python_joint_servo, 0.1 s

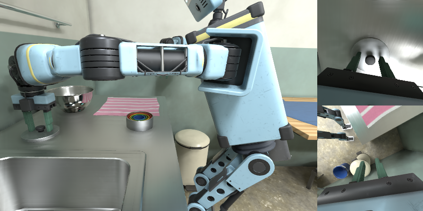R joints 127 64 -94 122 103 -87 -39, 412 -265 1033, 1 12 -99, 99 13 3, 30. L joints 115 46 -101 56 96 -83 -59, 609 454 933, -1 0 -100, -93 -37 1, 52. Torso joints 439. Base. Camera 39 806 1205, 34 -89 -32, -93 -36 3
right.servo_j([2.219, 1.108, -1.648, 2.129, 1.794, -1.523, -0.678])
right.gripper.move(0.030)
left.servo_j([2.004, 0.809, -1.760, 0.978, 1.683, -1.456, -1.028])
left.gripper.move(0.052)
torso.move(0.439)
base.move(0.000, 0.000, 0.000)

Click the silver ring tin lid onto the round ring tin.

left.gripper.move(0.012)
